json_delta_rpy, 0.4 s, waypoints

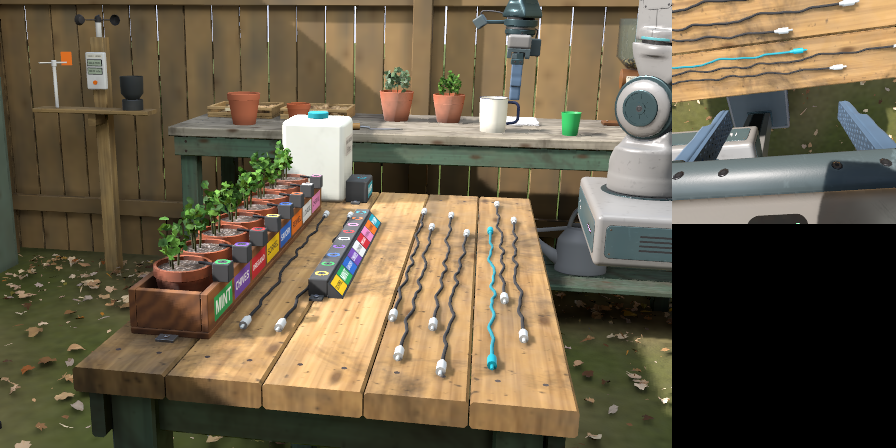R 314 -216 332, 3 0 -100, 0 -100 0, 110. Base. Camera 325 1576 487, 20 -95 -25, -98 -21 1

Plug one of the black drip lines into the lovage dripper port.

{"arm": {"position": {"x": 90.1, "y": -15.2, "z": -46.2}, "rotation": {"roll": 0.0, "pitch": -12.0, "yaw": 0.5}}, "base": {"forward": 0.1, "left": 0.0, "turn_left": 0.0}}
